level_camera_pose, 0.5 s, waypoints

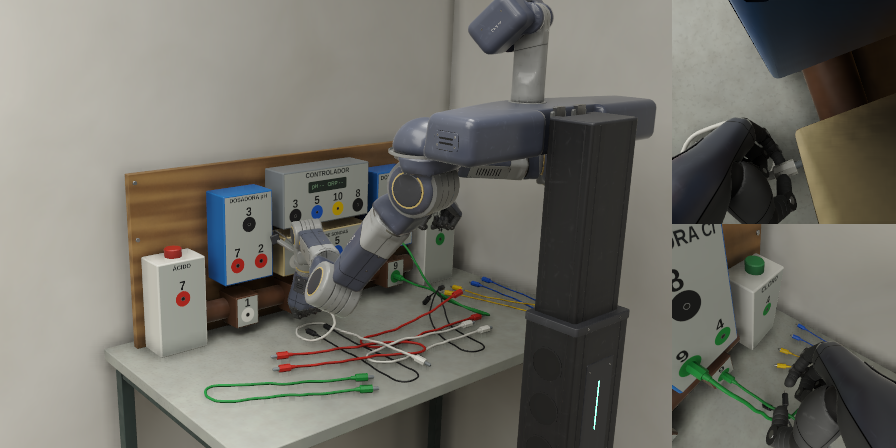R 242 554 2003, -38 92 13, 66 16 74, 12, tips 17 27 106, 17 67 108, 6 43 74, -10 40 66, -21 39 59. L -51 724 1906, 36 63 69, 45 -76 46, 1, tips 17 -36 105, 18 -60 108, 6 -45 62, -10 -42 56, -22 -42 51. Base. Camera 769, 0 26 97, 100 -1 0
R560639751462592513566516574012t500500500i500500500m500500500r500500500l500500500 L487681727536563569545424546001t500500500i500500500m500500500r500500500l500500500 B500500500

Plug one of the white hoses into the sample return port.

R560639751462592513566516574013t500500499i500499500 L486681728535562570545423546000t506473479i507530477
